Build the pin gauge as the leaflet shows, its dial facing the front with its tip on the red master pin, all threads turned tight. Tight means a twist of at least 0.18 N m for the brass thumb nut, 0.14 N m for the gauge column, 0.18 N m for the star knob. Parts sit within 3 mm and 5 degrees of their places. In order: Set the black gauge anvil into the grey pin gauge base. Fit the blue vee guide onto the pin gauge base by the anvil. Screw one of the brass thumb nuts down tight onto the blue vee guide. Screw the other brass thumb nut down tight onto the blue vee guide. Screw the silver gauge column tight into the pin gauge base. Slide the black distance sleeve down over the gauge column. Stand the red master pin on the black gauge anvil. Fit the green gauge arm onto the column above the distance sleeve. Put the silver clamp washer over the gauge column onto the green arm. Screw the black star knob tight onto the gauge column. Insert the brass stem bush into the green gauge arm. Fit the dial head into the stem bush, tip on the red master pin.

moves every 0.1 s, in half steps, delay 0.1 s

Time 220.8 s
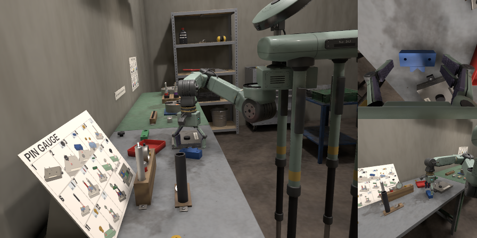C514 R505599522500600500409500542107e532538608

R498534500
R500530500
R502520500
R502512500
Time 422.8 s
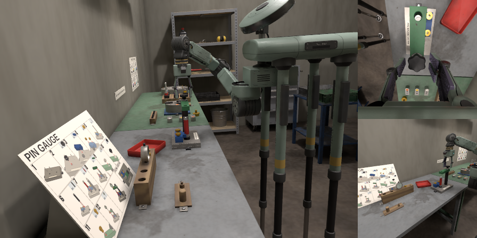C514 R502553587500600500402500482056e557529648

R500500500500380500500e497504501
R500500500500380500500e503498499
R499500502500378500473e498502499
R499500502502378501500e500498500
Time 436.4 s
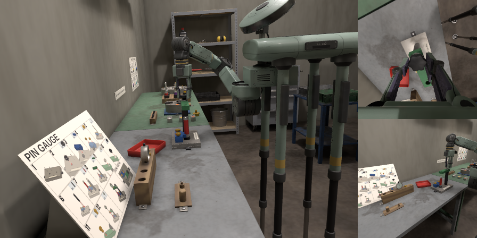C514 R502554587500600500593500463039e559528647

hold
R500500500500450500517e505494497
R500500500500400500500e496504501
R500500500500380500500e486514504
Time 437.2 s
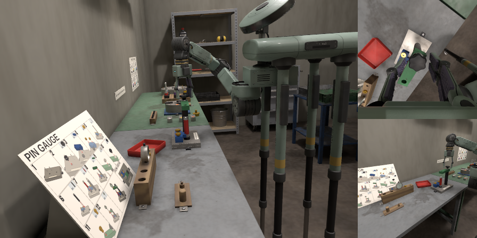C514 R502554587500600500581500559056e557530648

R500500500499380502500e500502500
R500500500500380500500e502500501
R499500502500378500500e498502499
R500500500500376500500e502500501
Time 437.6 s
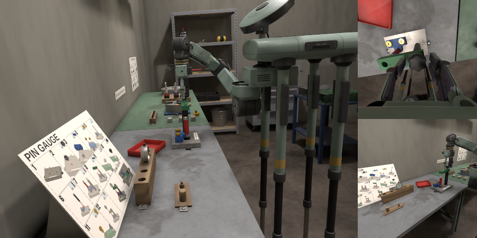C514 R502554587500600500506500600056e557530648

R500500500500376500500e498500499
R500500500502378501500e500498500
R500500500500378500500e497504501
R500500500500376500500e504500501
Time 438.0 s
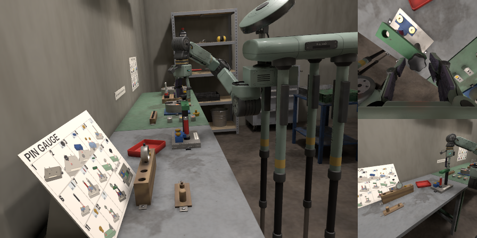C514 R502554587500600500425500567056e557530648

R500500500500378500500e506496500
R500500500500380500500e501498498
R500500500500380500500e500500500
R500500500500376500500e498500499
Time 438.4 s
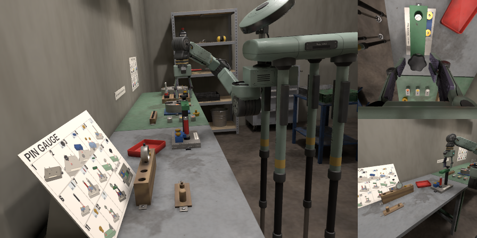C514 R502554587500600500401500484056e557530648

R500500500502376501500e500498500
R500500500502378501500e498500499
R500500500500378500473e500500500
R500500500500376500500e498502499
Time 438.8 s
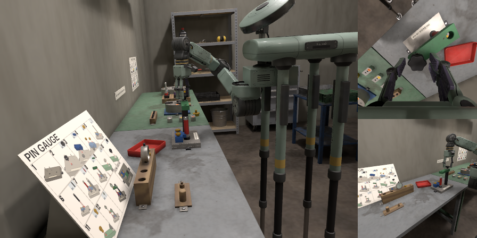C514 R502554587500600500451500413056e557530648

R500500500500396500500e489512503
R500500500500476500500
R500500500500566500500
R500500500500612500500e526470492
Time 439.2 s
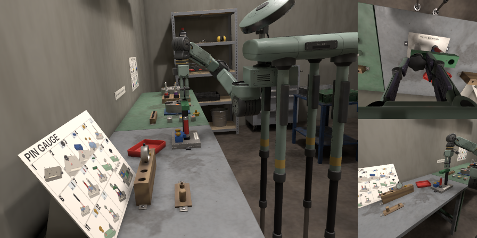C514 R502554587500600500510500401039e557531648

R500500500500624500500e505494497
R500500500500624500500e496502499
R500500500500620500500e498500499
R500500500500622500500e500500500
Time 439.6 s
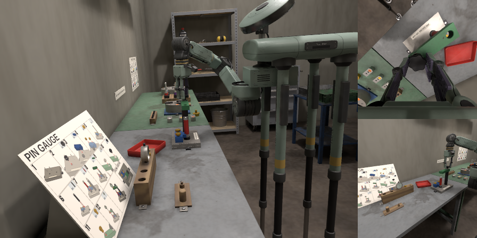C514 R502554587500600500432500427039e560527647

R500500500500622500500e497502501
R500500500498624499500e502500501
R500500500498622499500e500500500
R500500500500622500500e502498501
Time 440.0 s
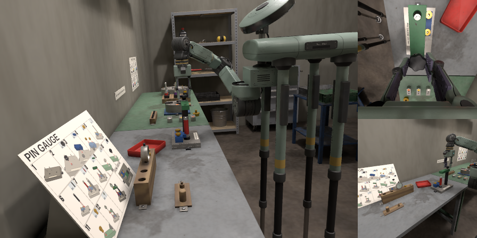C514 R502554587500600500400500508039e560527647

R500500500500624500500e499502502
R500500500499624502500e499504502
R500500500499620502500e500502500
R498500499499622502500e500502500
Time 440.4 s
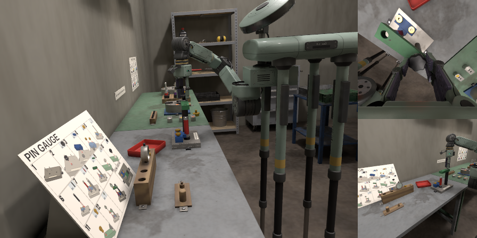C514 R502554587500600500444500583039e560527647

R500500500499626502500e502500501
R500500500499622502500e502500501
R500500500499622502500e502502501
R498500499499622502500e500502500
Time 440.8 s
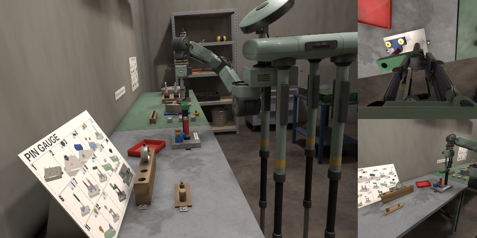C514 R502554587500600500529500596039e560527647

R498500499499622502500e502500501
R500500500499622502500e502500501
R500500500499624502500e502500501
R500500500499624502500e502502501
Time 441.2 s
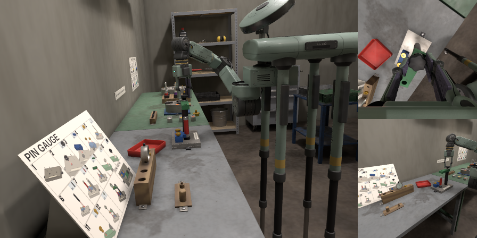C514 R502554587500600500593500537039e560527647

R500500500499616502500e496506501
R500500500502574501500e493508502
R500500500502528501500
R498500499500510500500
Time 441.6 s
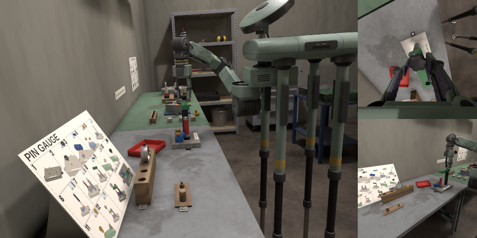C514 R502554587500600500594500465040e559528648

hold
R500500500500496500517
R500500500500464500500e506494500
R500500500500428500500e509490499
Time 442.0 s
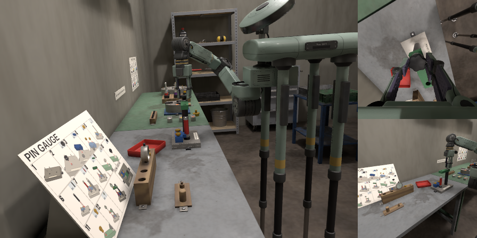C514 R502554587500600500593500463039e559528648

R500500500500408500500e491510503
R500502500500404500480e485518506
R498502499500404500500e495508503
R500500500500420500500e496504501
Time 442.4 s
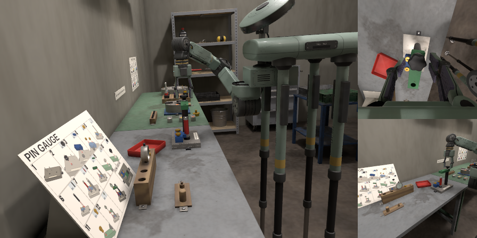C514 R502554587500600500597500523056e558529648

R500498500500490500500e509490497
R500500500500566500500e519480494
R500500500500608500500e516484495
R500500500500608500500e500500500
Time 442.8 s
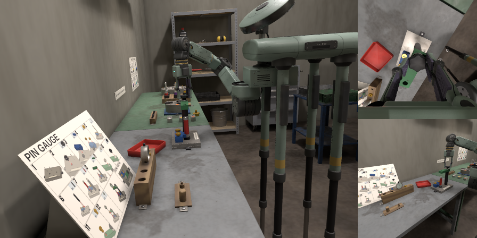C514 R502554587500600500595500533040e560527647

R500500500500570500500e495506503
R500500500500526500500
hold
R500500500500504500500
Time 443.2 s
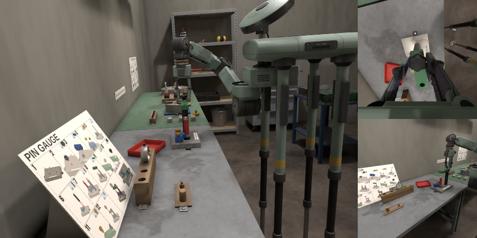C514 R502554587500600500598500483039e559528647

hold
R500500500500502500512
hold
hold
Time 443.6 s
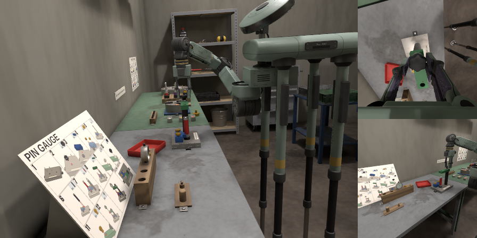C514 R502554587500600500598500482039e559528647

hold
R500500500500502500504
hold
R500498500
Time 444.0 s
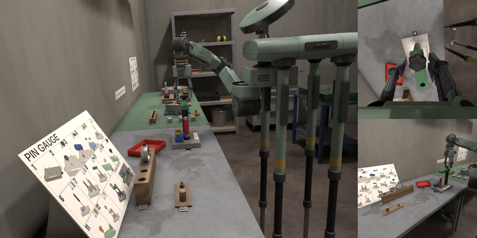C514 R502554587500600500598500481054e560527647

R500486500
R500476500
R500474500
R500480500
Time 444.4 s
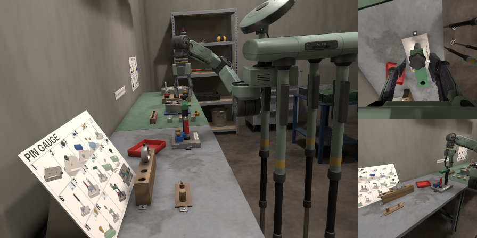C514 R502551587500600500598500481054e560526647

R500488500
R500494500
hold
hold
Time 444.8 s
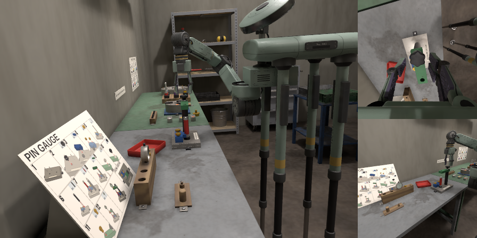C514 R502548587500600500598500481054e560524646

hold
R500484500e483508501
R500468500e478502497
R500464500e485492493
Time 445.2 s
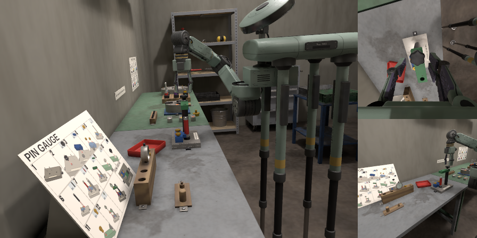C514 R502546587500600500598500481054e558525646

R500474500
R501488498
hold
R500500500
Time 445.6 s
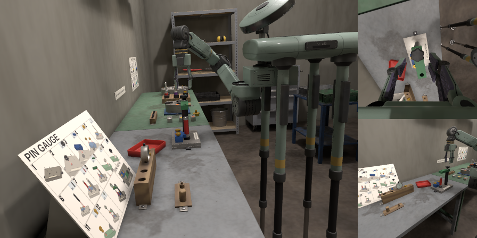C514 R502542587500600500598500481054e557523645

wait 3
B496500500
B484501500
B468502499
B455503499
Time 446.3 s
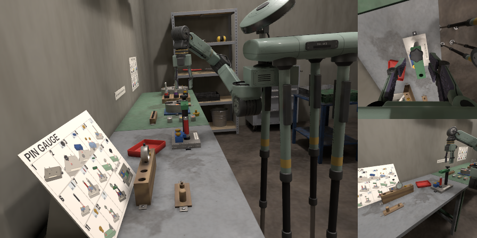C514 R504542587501600500598499481054e559523644

B446503499
B445503500
B450503500
B461503499
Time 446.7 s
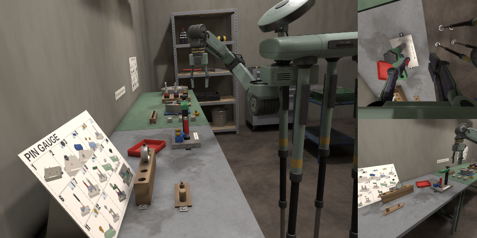C514 R526541585500600500598500481054e580523642

B476502499
hold
hold
hold
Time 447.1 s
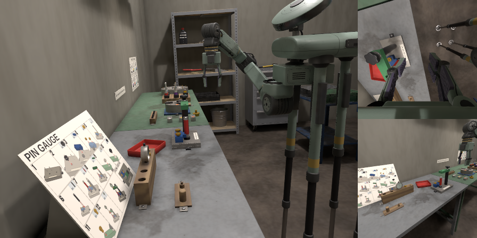C514 R538541583500600500598500480054e592523641

hold
hold
hold
R485508480
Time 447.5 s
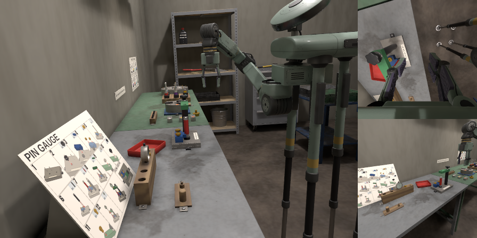C514 R536541583500600500598500481054e591523641

R471514459499498502500
R450522433501494509500
R437530414501488517485
R428534403500484538500e448498479
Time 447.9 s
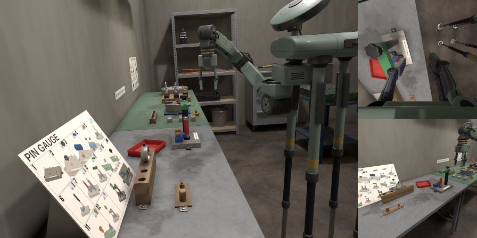C514 R531544576498600500598502482054e585521638

R422536399497482560500e463510490
R422532399490480575500e458540505
R420530396487480578500e451554509
R423530395485480567500e427568497
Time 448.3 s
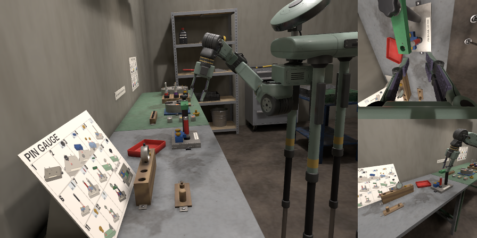C514 R515552555462592497592538494039e575523634

R427530396486478548500e418560482
R426532392491478520500e400546453
R427536394500480494500e388536424
R428538397511480466500e384518391
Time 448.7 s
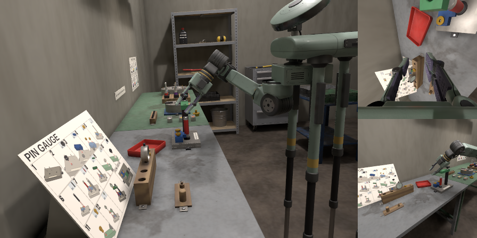C514 R499558533435574482575566502039e558533630

R431538402521482448500e393496362
R439534409525482443500
R446532419524484445500
R449528424523486449500
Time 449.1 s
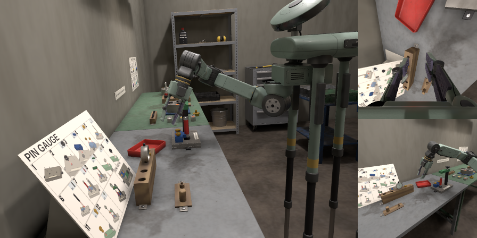C514 R484566512465593486591537520039e535534603

R449528424519486462500
R448528422516486471500
R448532426510490482500
R450538429504494493500
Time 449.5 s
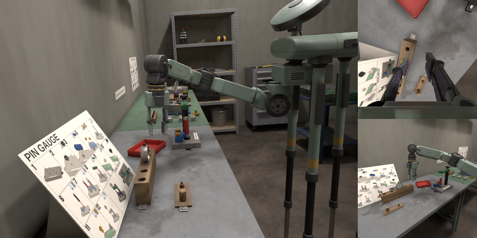C514 R473572496496600498594504533039e525536568

R462540448502496501500
R479538474
R490526492499500502500
R496514501
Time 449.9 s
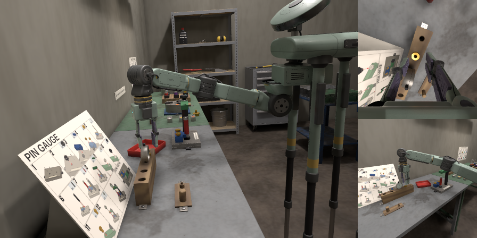C514 R466580485501600500593499536039e525541549

R500506500
hold
hold
hold
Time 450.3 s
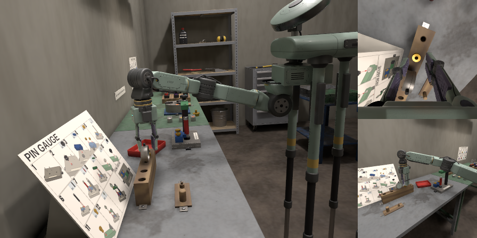C514 R465582485500600500593500536039e524542550

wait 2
R497512501
R496524501
R496528501
R498522499
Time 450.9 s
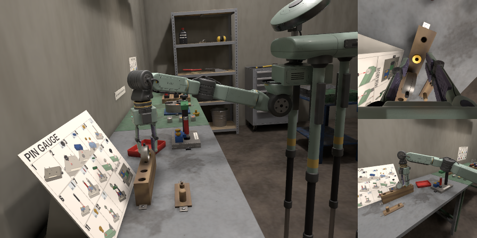C514 R465584485500600500593500536039e524543550

hold
hold
R500500500
R500500500500500500472
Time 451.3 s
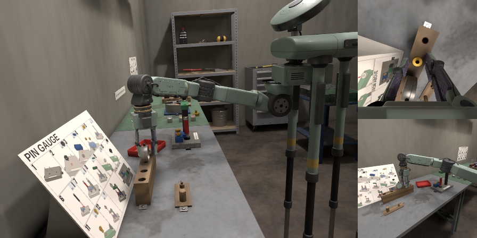C514 R465587485500600500593500536039e524545551

hold
hold
hold
hold
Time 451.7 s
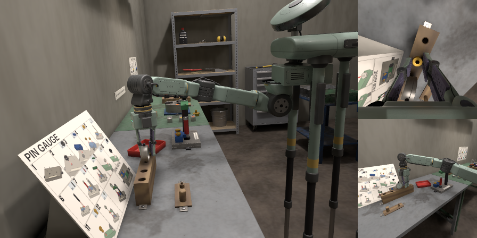C514 R465587485500600500593500536022e524545551

hold
hold
hold
hold
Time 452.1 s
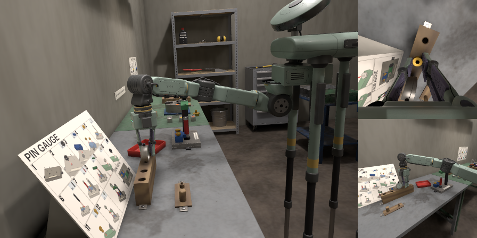C514 R465587485500600500593500536022e524545551

hold
R500478500
R501454503
R506436508
R510434520
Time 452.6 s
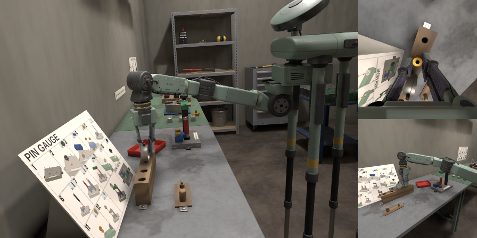C514 R465583485500600500593500536022e524542550

R522442547
R535452572
R540460589
R544464592
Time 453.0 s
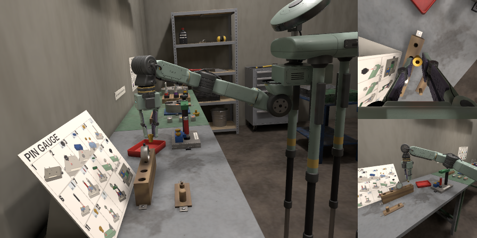C514 R469570494499600500593501536022e525536560

R546466593
R546466593
R545466595
R546464593
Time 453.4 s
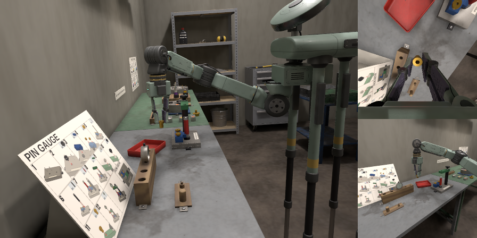C514 R479563514499600500593501536022e529531583

R546464593
R545466595
R544466592
R544466592
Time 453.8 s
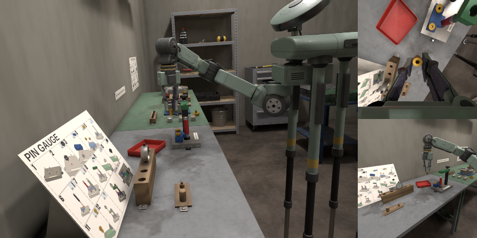C514 R488555533499600500593501536022e538528601

R544466592
R544466592e549500564
R540474584e545506557
R533488572
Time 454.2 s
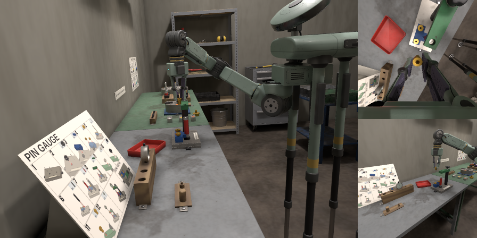C514 R498548553499600500593501536022e549526616

R521506545
R512518523
R503518505
R499512502
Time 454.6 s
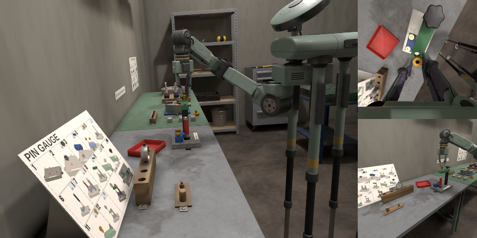C514 R503548563500600500593500536022e555528624

hold
hold
R500500500
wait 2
R498510499
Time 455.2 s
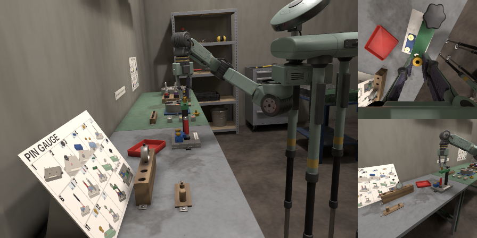C514 R503550563500600500593500536022e555529625

R494520498
R496524499e503504505
R498524499e510496508
R500522500e511492506
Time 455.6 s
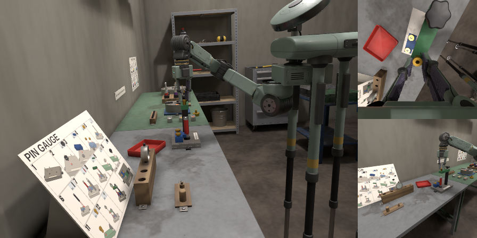C514 R502554563500600500593500536022e555530625

R500520500e513492506
R500512500
hold
hold
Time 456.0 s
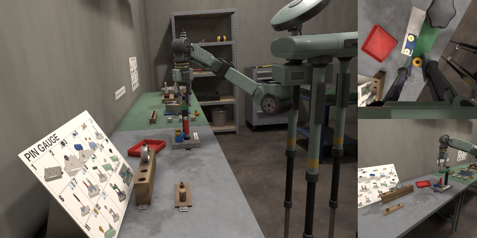C514 R502557563500600500593500536022e557528626

R503502499
R504502499
R506500500
R508500501
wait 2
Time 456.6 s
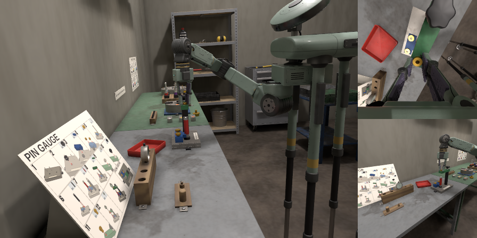C514 R502557563499600500593501536022e558528627

R504500499
hold
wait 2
R508500501
hold
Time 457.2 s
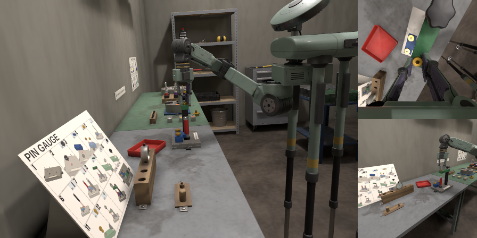C514 R502557563499600500593501536022e558528627

R511500499
hold
hold
hold
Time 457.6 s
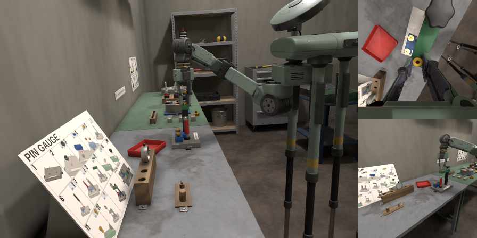C514 R502557563499600500593501536022e558528627

R511500499
R513500500
hold
hold
hold
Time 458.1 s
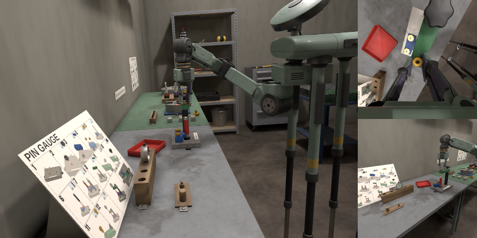C514 R503557563498600500593501536022e559528627

hold
R506502500
R504502499
R502500501
R500500500
hold
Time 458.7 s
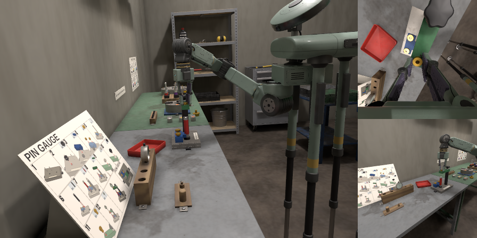C514 R503557563500600500593500536022e558528627

hold
hold
R500500500500500500510
hold
hold
